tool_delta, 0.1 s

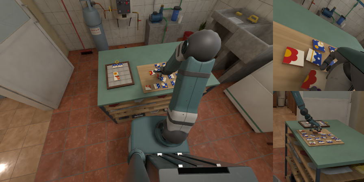R 219 684 571, -11 99 3, 29 0 96, 29, tips 17 17 108, 16 78 108, 7 45 63. Base. Camera 723, 0 87 50, 100 0 0

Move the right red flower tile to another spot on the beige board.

R466488502499499506498t500501500i500497500m500500500 B500500500
